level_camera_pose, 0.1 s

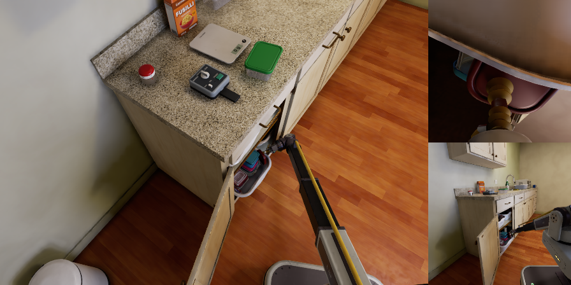R 174 1455 746, -90 -2 -43, 38 45 -81, 0. Camera 1612, -6 87 50, 100 7 0
R544864437410498457538545419000

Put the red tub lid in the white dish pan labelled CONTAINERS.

R541868437410497456538545419000
